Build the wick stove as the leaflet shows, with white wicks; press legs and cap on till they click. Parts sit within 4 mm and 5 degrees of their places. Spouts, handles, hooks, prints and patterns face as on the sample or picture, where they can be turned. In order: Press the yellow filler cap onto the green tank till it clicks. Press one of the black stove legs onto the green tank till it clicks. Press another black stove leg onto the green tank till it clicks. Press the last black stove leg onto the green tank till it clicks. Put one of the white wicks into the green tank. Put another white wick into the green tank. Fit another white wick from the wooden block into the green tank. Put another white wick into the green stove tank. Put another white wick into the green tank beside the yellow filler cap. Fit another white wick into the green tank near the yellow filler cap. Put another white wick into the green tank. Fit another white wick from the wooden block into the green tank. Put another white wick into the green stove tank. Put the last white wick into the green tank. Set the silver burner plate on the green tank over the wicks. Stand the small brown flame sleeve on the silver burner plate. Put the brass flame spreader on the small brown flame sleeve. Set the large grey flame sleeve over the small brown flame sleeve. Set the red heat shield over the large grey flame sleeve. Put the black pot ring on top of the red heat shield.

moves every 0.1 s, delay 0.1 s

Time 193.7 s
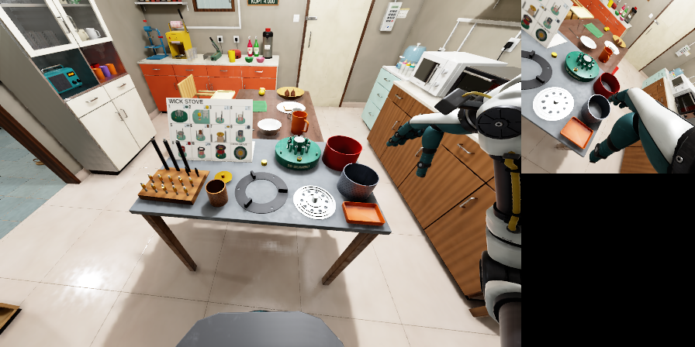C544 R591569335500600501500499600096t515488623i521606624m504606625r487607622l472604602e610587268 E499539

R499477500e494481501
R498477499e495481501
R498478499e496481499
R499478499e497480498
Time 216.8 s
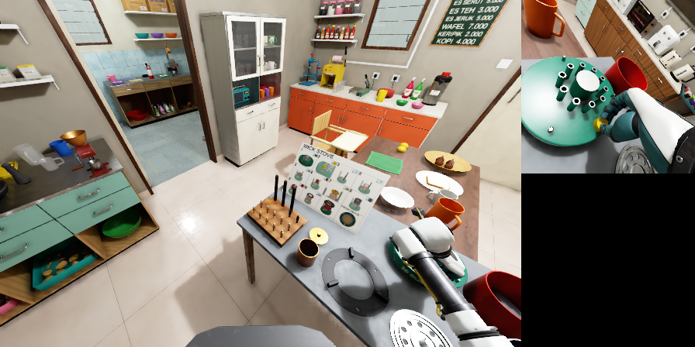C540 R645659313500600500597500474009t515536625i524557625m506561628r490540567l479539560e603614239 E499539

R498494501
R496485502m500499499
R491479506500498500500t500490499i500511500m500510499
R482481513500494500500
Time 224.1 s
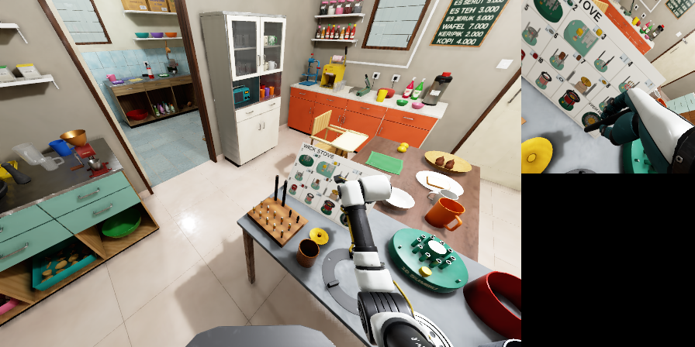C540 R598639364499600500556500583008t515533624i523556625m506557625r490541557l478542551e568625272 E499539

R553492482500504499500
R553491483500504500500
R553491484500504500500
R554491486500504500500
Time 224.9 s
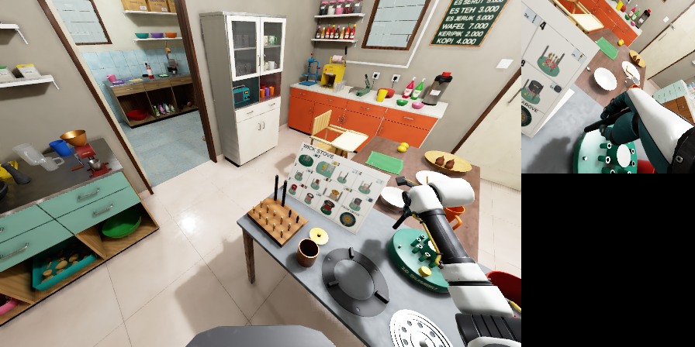C540 R643634352499600500564501577009t515533624i523556625m506557625r490543556l478542551e604607258 E499539

R554492491500504499500t500510497i499495498m500495498
R554491491501504499500i499494498
R553494491501504499500
R549498491500504500500
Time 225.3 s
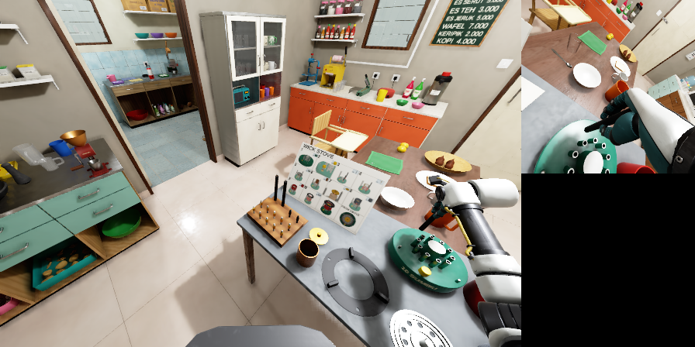C540 R666632348500600500568500573008t515533624i523556625m506557625r490543556l478542551e609599260 E499539

R537507493500503500500i499495498
R520515496
R506516498
R500508499
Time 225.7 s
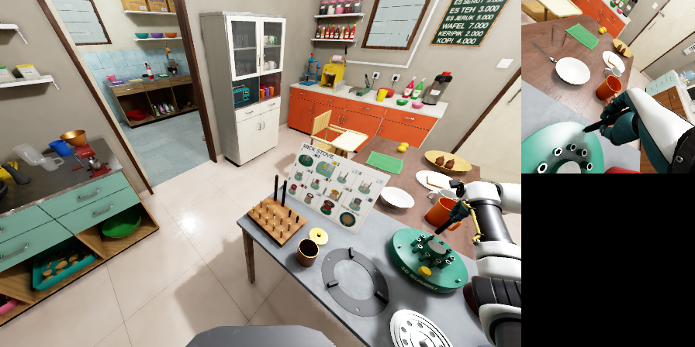C540 R679636346499600500571501571008t515533624i523555625m506557625r490543556l478542551e608594268 E499539

Rt501507498i499497499m500497498
hold
hold
R498498498
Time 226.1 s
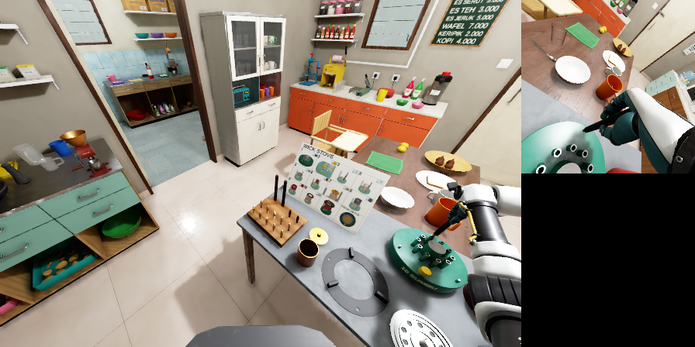C540 R679638346499600500571500571009t515533624i523556625m506557625r490543556l478542551e608594269 E499539

R498499498500500499500
R497501498500500498500
R496504499501500498500
R496506499
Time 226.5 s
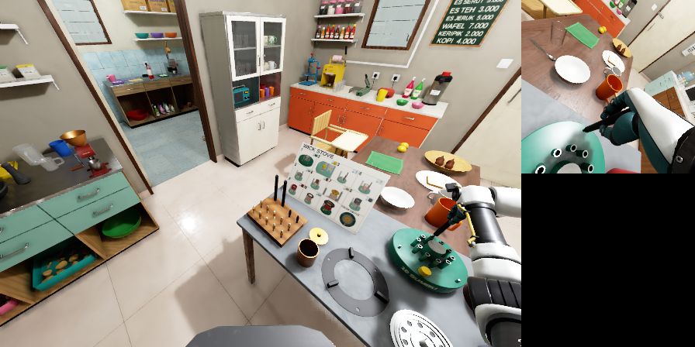C540 R679638346501600500571499571009t515533624i523556625m506557624r490543556l478542551e608595268 E499539

R497506499
hold
R498500498
hold
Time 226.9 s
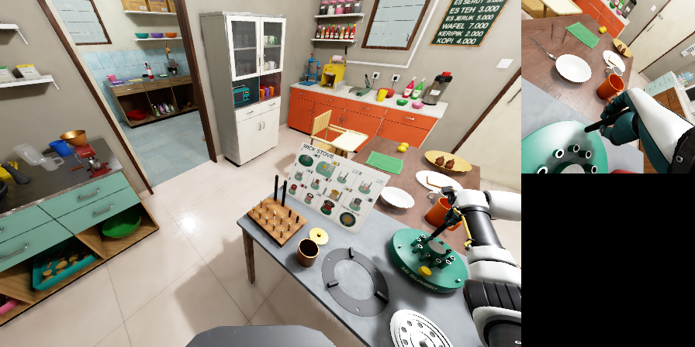C540 R679641346502600501571498571009t515533624i523556625m506557624r490543556l478542551e607596268 E499539

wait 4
R498497498
hold
R498497498
Rt500506499
hold
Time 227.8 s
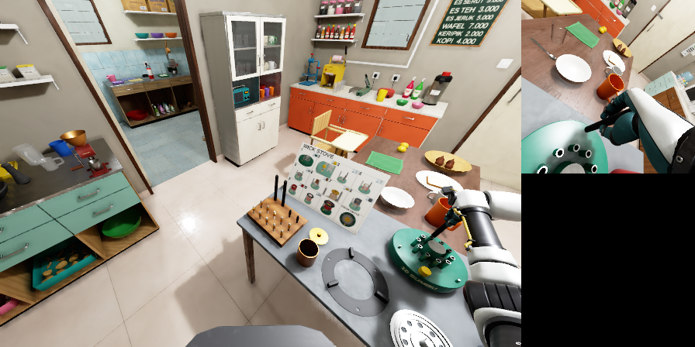C540 R679641346502600501571498571009t515533624i523556625m506557624r490543556l478542551e607596267 E499539

hold
R498503498
R498509498
R497515498
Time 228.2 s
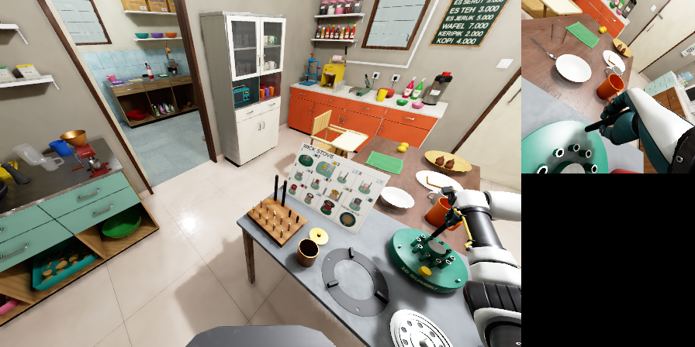C540 R679642346502600501571498571009t515532625i523556625m506557624r490543556l478542551e607597267 E499539

R497516498
R496520497t500509498i500496499
R496524496t500510497
R496524496t502512496m500496499
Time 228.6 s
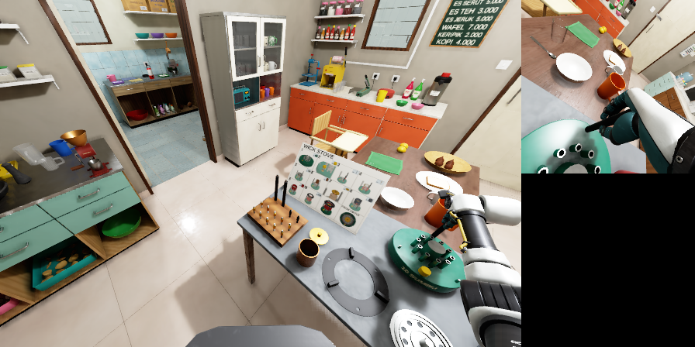C540 R680645347503600502571497571009t514532625i523555625m506556624r490543556l478542551e607597269 E499539

R496522497
R497515498i499496498
R497506498
R498497499
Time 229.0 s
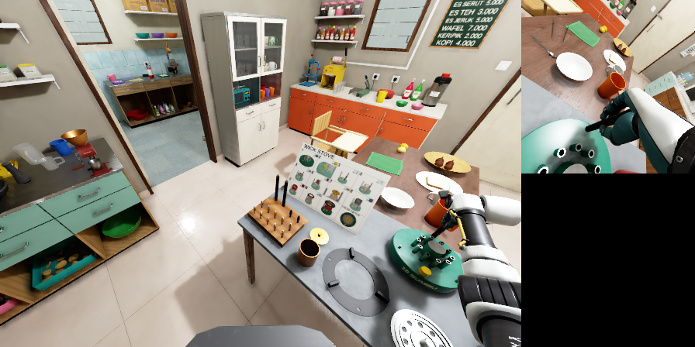C539 R680645346502600501571498571008t515533624i524555625m506556624r490543556l478542551e607597270 E499539

R499490500
R498490499
hold
hold
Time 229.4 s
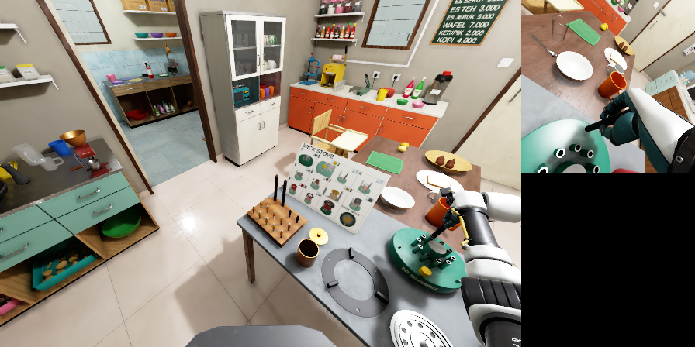C540 R678644345501600499571500571008t515533624i524555625m506557625r490543556l478542551e606597268 E499539

R498493498501500499500
hold
hold
R498497498t500505499i499498500m500497499
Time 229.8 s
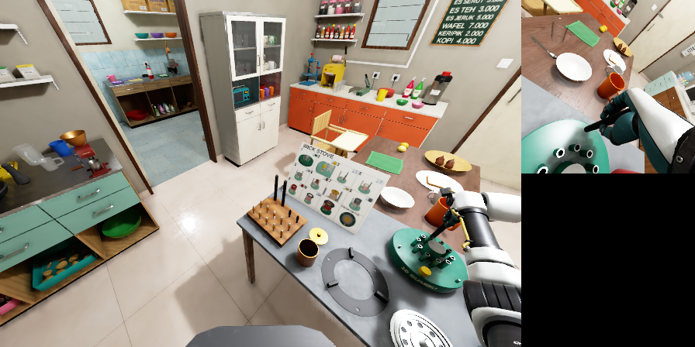C540 R679643346502600500571498571008t515534624i524555625m506557625r490543556l478542551e606597267 E499539

R498499498t501500500i500501500m500500501
Rt500498500i500502500m500502500
Rt500496500i500504500m500504500
Rt500493500i500510500m500509499r500499502l500499501
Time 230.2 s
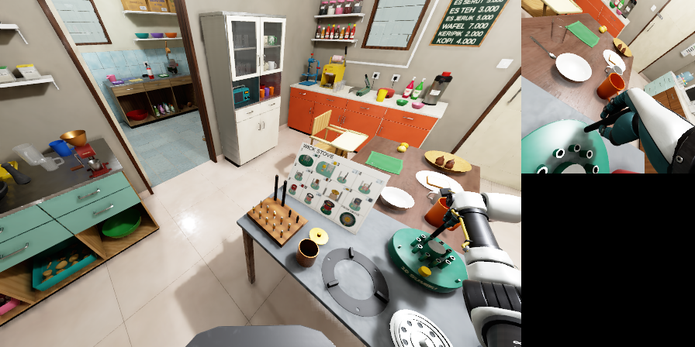C540 R679643346502600501571498571012t516532624i524557625m506559626r490543556l478542551e607597268 E499539

Rt500495500i500510500m500509499r500499504l501497503
Rt500498500i500506500m500505500l500499504
Rr500499506l500499503
Rr500499505l500501504
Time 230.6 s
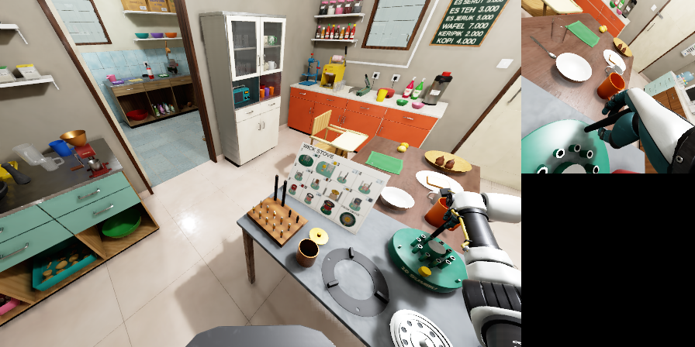C540 R679643346502600501571498571026t515527624i524567625m506567625r490542560l478540554e607597268 E499539

Rr500499505l501499504
Rr500500502l501499504
R498492498r500500502
R498481498
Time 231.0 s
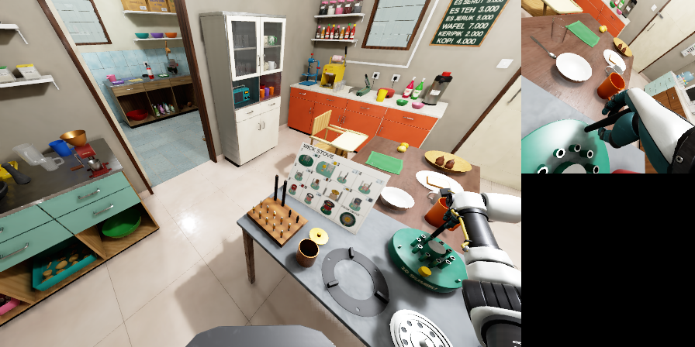C540 R679643346502600501571498571025t515527624i524566625m506567625r490540565l479539559e607597268 E499539

R499467498
R499456498
R496451499
R491451501
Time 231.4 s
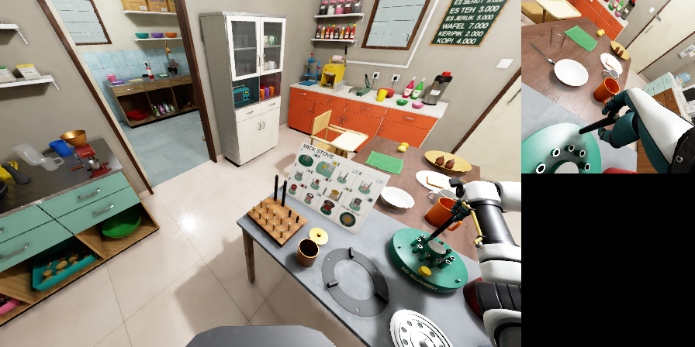C540 R679630346502600501571498571025t515527624i524566625m506567625r490540566l479539559e609594266 E499539

R479460506500499500500t500499500i500501500m500501500
R466473511500497500500
R453488515500496500500
R447497517500495501500
